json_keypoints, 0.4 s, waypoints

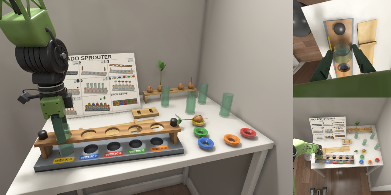R 688 104 89, 0 1 -100, 85 53 1, 58. Base. Camera 323 -251 402, 89 21 -40, 23 -97 -1
{"arm": {"points": [688.0, 103.8, 208.6, 655.4, 83.6, 88.4, 721.4, 125.2, 88.8]}, "base": [0.0, 0.0, 0.000]}

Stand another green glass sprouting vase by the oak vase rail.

{"arm": {"points": [688.8, 102.5, 234.3, 656.2, 82.3, 114.1, 722.2, 123.9, 114.5]}, "base": [-0.1, -0.2, 0.000]}
